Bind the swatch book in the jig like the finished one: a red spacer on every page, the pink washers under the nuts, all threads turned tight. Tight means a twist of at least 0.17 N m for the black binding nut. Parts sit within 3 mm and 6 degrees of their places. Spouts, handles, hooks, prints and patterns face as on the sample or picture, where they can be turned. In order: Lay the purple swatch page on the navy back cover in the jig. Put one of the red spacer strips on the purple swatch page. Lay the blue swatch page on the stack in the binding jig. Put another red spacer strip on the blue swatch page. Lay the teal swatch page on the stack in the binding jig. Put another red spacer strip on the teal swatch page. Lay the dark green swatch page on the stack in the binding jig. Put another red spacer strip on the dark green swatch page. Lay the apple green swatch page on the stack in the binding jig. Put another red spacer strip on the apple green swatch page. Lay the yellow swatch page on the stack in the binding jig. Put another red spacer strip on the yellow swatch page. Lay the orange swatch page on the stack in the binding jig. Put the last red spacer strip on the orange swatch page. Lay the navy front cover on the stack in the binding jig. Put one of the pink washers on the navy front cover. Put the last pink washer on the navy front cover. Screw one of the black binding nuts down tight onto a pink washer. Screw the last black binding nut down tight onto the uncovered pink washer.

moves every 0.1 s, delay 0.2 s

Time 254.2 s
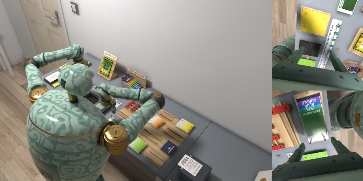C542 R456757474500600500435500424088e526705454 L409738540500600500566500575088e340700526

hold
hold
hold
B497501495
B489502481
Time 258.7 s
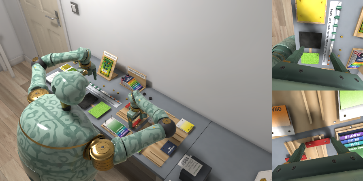C542 R500773474500600500434500425086e534707411 L422738530500600500577500564088e351700528

R500500499
hold
R500500499500500500495
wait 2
R500491499
R499481500
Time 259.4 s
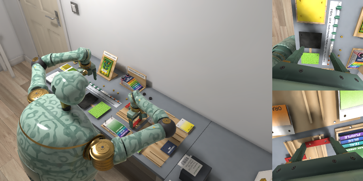C542 R500772473500600500435500424080e534707411 L422738530500600500577500564088e351700528

R497467500e500485500
R491458499
R474467498500501500500
R457483498
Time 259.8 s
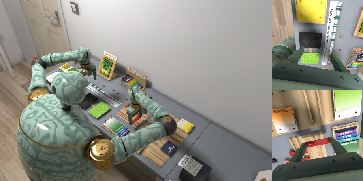C542 R498760473500600500435500424080e535701411 L422738530500600500577500564088e351700528

R448495497
R446499497
R447501497
R450501497
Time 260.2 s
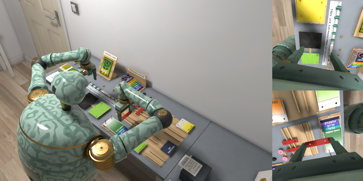C542 R477756472500600500434500425080e528699421 L422738530500600500577500564088e351700528

R461501498
R475500499501500500500
R488500499
hold
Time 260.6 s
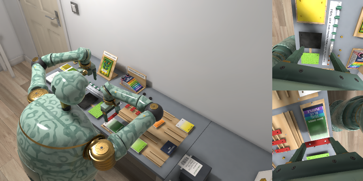C542 R460756472500600500434500425080e520700430 L422738530500600500577500564088e351700528

hold
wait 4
R499500500
R498501501
R497502502
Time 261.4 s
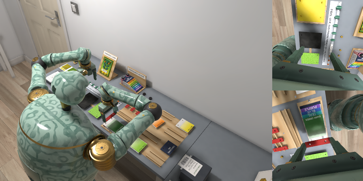C542 R460756472500600500434500425080e519701431 L422738530500600500577500564088e351700528

R496502503500499500500
R496502503
R496502503
R496502503
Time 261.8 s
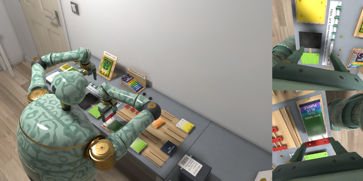C542 R458757473500600500435500424080e518701432 L422738530500600500577500564088e351700528

R496502503
R497502502500499500500
R498503501
R499505500
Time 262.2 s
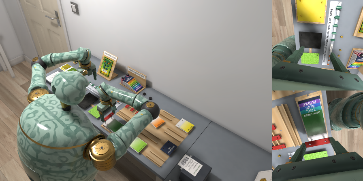C542 R457758474500600500435500424080e516702433 L422738530500600500577500564088e351700528

R500505500
R500505500
R500505499
R500505499
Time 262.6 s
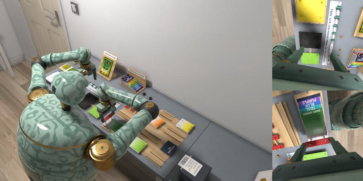C542 R456761475500600500435500424080e516703434 L422738530500600500577500564088e351700528

R500505499
R500505499
R500504500
R500503500
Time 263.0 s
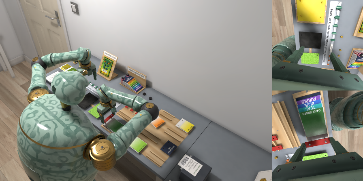C542 R457763474500600500435500424080e516705433 L422738530500600500577500564088e351700528

hold
hold
hold
R499504499
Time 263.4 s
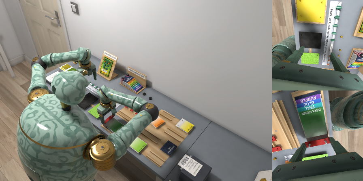C542 R457764474500600500435500424080e516705433 L422738530500600500577500564088e351700528

R499509499
R500511500
R500510500500500501510
R499506499500500501508
hold
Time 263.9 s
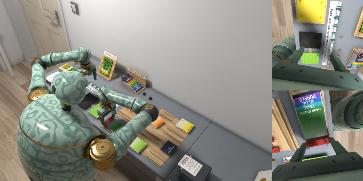C542 R456769475500600500435500424090e516708433 L422738530500600500577500564088e351700528

hold
R500499500
hold
hold
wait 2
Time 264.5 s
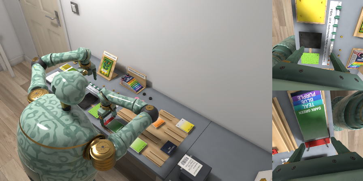C542 R456769474500600500435500424088e516708433 L422738530500600500577500564088e351700528

R500492499
R501483498e502493499
R507473493e507487494
R515470486
R526479476
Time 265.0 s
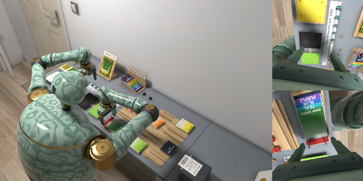C542 R458763473500600500435500424088e518705432 L422738531500600500577500564088e351700528

R534494468
R538502465500501499500
R538504464
R537503464
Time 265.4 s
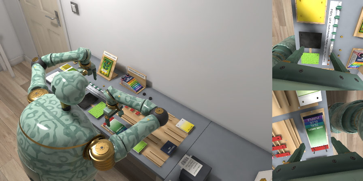C542 R473758459500600501435501424088e530701418 L422738530500600500577500564088e351700528

R538504464499500500500
R536507466
R532511470
R520514481
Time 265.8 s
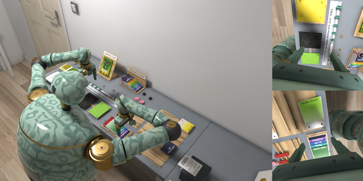C542 R489760445500600501435501424088e540701397 L422738530500600500577500564088e351700528

R508515492
R502510498
hold
hold
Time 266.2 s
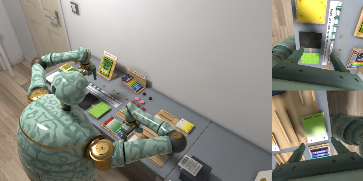C542 R493765441500600500435500424088e543704389 L422738530500600500577500564088e351700528

hold
hold
R499504500
R499509500
R499513500
